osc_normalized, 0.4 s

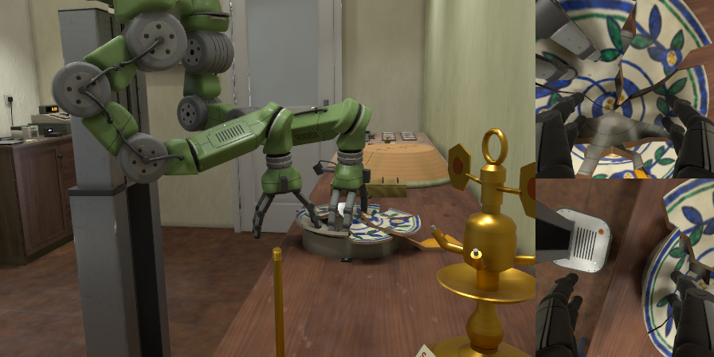R 314 -24 51, 6 12 -99, 96 28 9, 126, tips 19 -73 147, 18 72 147, -18 72 147, -18 -73 147. L 462 24 53, -2 14 -99, 33 94 13, 114, tips 19 65 147, 18 -65 147, -18 -65 146, -18 65 147. Base. Camera 456 -1171 392, -16 97 -19, 99 15 -3

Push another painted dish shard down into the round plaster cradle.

[-0.009, -0.008, 0.061, -0.006, 0.002, -0.015, -0.99, 0.000, 0.000, 0.000, 0.000, 0.000, 0.000, 0.000, 0.000, 0.000, 0.000, 0.000, 0.000, -0.003, 0.001, -0.009, 0.000, 0.000, 0.000, -0.82, 0.000, 0.000, 0.000, 0.000, 0.000, 0.000, 0.000, 0.000, 0.000, 0.000, 0.000, 0.000, 0.000, 0.000, 0.000]
